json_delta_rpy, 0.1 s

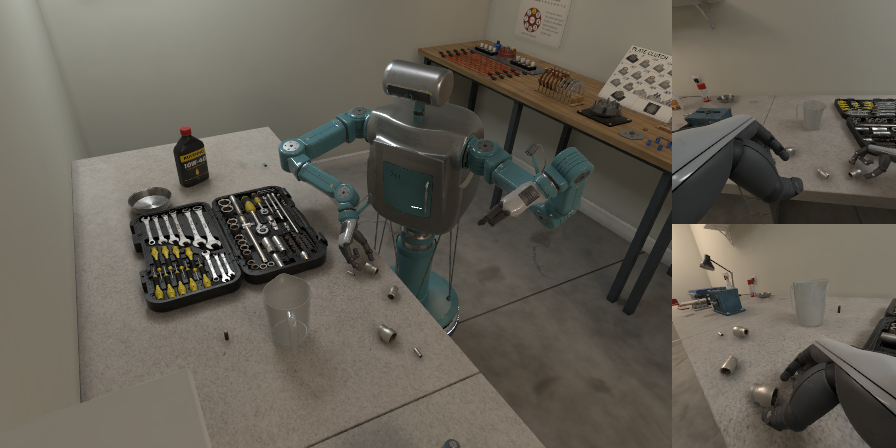R 563 78 878, 5 73 -69, 100 -8 -1, 28, tips 15 17 124, 15 76 125, 6 44 74. L 519 394 1143, -6 -61 -79, -100 9 0, 17, tips 15 -24 124, 15 -70 126, 7 -43 74. Base. Camera 1537 647 1807, -67 -47 -57, -57 82 1

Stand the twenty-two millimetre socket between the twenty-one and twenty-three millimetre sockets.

{"right": {"position": {"x": 0.0, "y": 2.6, "z": -1.9}, "grip": 0.28}, "left": {"grip": 0.17}}
